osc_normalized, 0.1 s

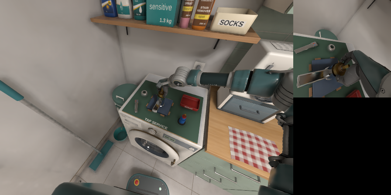R 598 4 137, 0 -1 -100, 82 58 0, 40, tips 15 20 124, 24 75 126, 6 75 125, -10 42 56, -22 42 51. Base. Head 12 48. Camera 132 13 602, 65 14 -75, 20 -98 0

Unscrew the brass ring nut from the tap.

[-0.002, 0.000, -0.003, -0.014, 0.002, -0.217, 0.17, 0.000, -0.020, 0.000, 0.000, 0.013, 0.001, 0.000, 0.020, 0.000, 0.000, 0.000, 0.000, 0.000, 0.000, 0.000, 0.000, 0.000, 0.000, 0.000, 0.000]
